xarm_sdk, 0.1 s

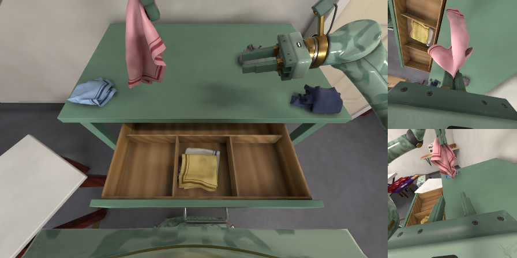R 545 -134 947, 12 96 -27, 99 -12 0, 37. L 571 83 1045, 3 -25 -97, 99 14 0, 3. Base. Head 0 60. Camera 212 0 1186, 50 0 -87, 0 -100 0
right.set_servo_cartesian([545.2, -133.7, 946.8, -179.7, -74.6, 82.7])
right.set_gripper_position(287)
left.set_servo_cartesian([570.7, 83.5, 1044.6, -179.8, 14.5, 97.9])
left.set_gripper_position(23)
base.move(0.0, 0.0, 0.0)
head.move(0.1, 60.0)

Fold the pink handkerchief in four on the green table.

right.set_servo_cartesian([546.3, -128.8, 944.5, -181.0, -75.6, 84.0])
left.set_servo_cartesian([570.5, 80.9, 1045.5, -179.8, 14.5, 97.9])
left.set_gripper_position(42)
